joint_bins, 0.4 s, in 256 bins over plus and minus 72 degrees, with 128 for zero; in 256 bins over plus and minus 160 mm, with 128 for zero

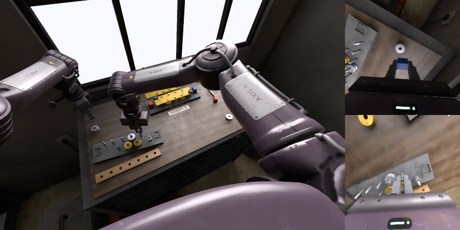R joints 94 3 -114 72 -69 10 1, 514 13 87, 0 0 -100, -34 -94 0, 8. L joints 94 10 -125 34 -72 30 56, 662 227 122, 0 0 -100, 88 48 0, 29. Torso joints 835. Base. Camera 130 -23 658, 58 -20 -79, -32 -95 0

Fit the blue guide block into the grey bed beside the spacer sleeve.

125 128 127 127 131 126 128 0 128 128 128 128 128 128 128 0 128 128 128 128
